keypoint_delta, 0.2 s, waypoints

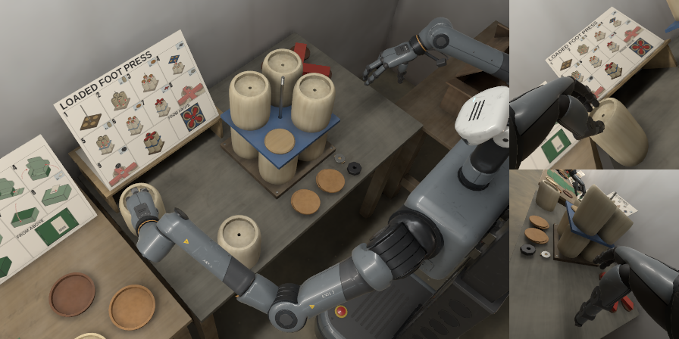R 420 1197 1102, -17 98 -2, -98 -17 -13, 96, tips 17 -13 122, 29 107 123, 6 107 124, -13 40 66. L -300 1218 650, -20 89 40, 41 45 -79, 29, tips 16 -24 123, 26 -70 125, 6 -70 124, -13 -40 66. Base. Camera 1399, 0 84 53, 100 0 0

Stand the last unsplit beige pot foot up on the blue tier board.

R501501500501499499500500501t500500500i500501500m500500500r500500500 L494502496498498504502502496t500500500i500500500m500500500r500500499 B500500500
